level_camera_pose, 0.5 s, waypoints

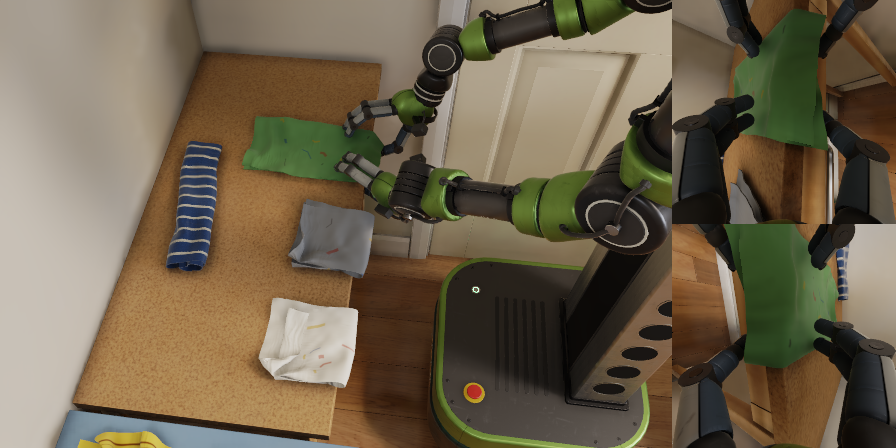R 24 946 850, -83 50 -23, -53 -85 7, 65, tips 0 -41 145, 12 41 146, -12 41 147. L 10 947 761, -57 42 70, 53 85 -8, 65, tips 0 42 145, 12 -40 146, -12 -41 147. Base. Camera 1697, -2 82 57, 100 3 0
R506737463417550477447415507065t500500500i500500500m500500500 L503737440443542570553585492065t500500500i500500500m500500500 B500500500

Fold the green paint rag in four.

R509734462417551477446416508047t500510500i500491500m500491500 L505734440443542571553584492047t500490500i500509501m500509500
